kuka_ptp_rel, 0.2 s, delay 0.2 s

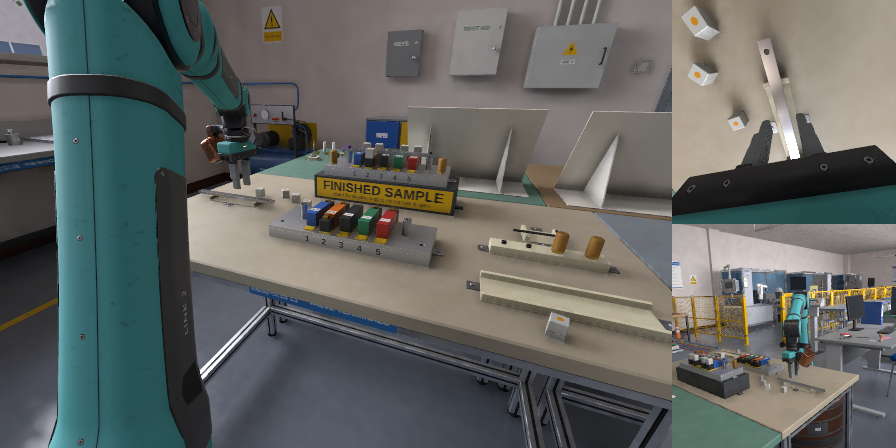R joints -31 18 87 0 75 -59, 724 397 864, -1 0 -100, -100 1 1, 34. Base. Camera 24 -192 1107, 85 35 -39, 38 -92 1

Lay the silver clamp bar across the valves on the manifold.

PTP_REL {A1 -0.13, A2 0.19, A3 0.76, A4 -0.28, A5 -1.29, A6 -0.29}
